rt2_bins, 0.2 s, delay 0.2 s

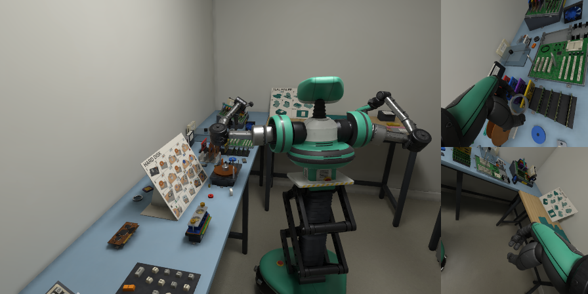R 331 -401 225, 0 1 -100, 87 49 1, 12, tips 15 34 124, 24 61 125, 6 61 125, -10 40 66, -21 40 59. L 474 387 188, -1 0 -100, -87 -49 1, 30, tips 16 -14 124, 15 -76 125, 6 -44 66, -10 -42 59, -21 -40 53. Base. Camera -1274 626 762, 93 -8 -37, -10 -99 -2

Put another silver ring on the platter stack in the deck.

0 128 128 128 128 128 128 222 128 128 128 128 128 128 128 128 128 128 128 128 128 128 128 128 128 128 128 128 128 213 128 128 128 128 128 128 128 128 128 128 128 128 128 128 128 130 118 148
